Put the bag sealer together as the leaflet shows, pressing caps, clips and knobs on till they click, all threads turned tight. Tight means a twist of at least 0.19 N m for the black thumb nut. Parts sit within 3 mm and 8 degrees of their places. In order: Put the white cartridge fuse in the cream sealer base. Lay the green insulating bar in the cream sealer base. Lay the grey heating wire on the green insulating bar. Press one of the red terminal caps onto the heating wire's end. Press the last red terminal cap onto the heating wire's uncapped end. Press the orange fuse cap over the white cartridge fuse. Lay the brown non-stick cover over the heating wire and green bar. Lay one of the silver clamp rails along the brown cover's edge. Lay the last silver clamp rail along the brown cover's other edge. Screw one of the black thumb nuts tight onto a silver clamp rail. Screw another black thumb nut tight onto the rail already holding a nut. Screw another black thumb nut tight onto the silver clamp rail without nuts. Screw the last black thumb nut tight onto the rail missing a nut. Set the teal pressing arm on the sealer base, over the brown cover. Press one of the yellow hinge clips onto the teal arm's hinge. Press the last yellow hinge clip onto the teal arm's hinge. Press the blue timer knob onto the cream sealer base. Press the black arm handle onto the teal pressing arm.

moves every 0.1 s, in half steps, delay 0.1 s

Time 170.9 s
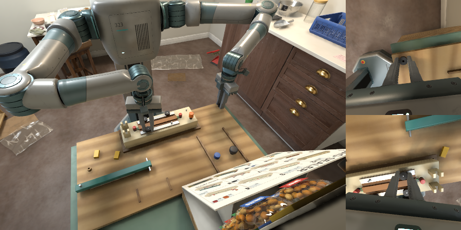C547 R472650365500600500400500506024e390580342 L562666419500600500534500406024e607571487

R497498500500638500500
R497498500498640499500
R497498500500640500500
R497498500500638500500
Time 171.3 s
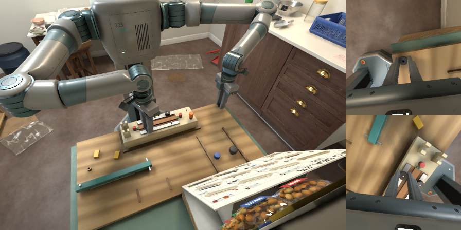C547 R472650365500600500440500580024e390581342 L562666420500600500534500406024e607571487

R497498500500638500500
R497498500500638500500e500504500
R497498500500638500500
R497498500500638500500
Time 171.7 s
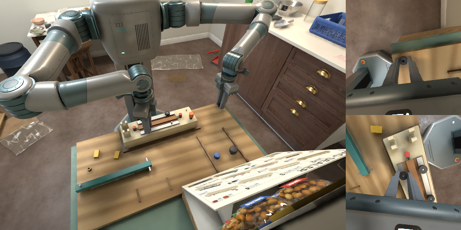C547 R472650365500600500521500598024e390583342 L562666419500600500534500406024e607571487

R497498500500640500500
R497498500500640500500
R497498500500638500500
R497498500500638500500
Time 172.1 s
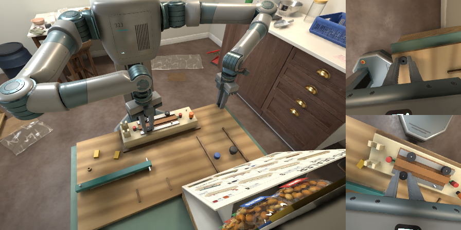C547 R472650365500600500588500548024e390584342 L562666419500600500534500406024e607571487

R497498500500638500500e502510501
R497498500500640500500
R498498503500636500500
R498498503500602500500
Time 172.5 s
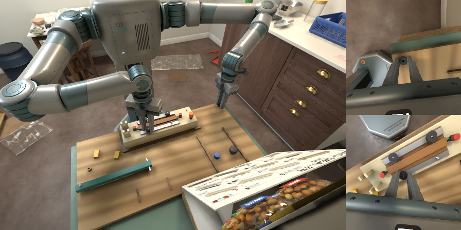C547 R471650365500600500594500465023e390586343 L562666419500600500534500406024e607571487

R499498502
R499498502500520500500
hold
hold
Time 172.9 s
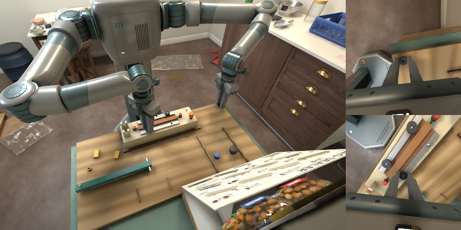C547 R471650365500600500578500437023e390588343 L562666419500600500534500406024e607571487

R499498502500504500513
hold
hold
hold
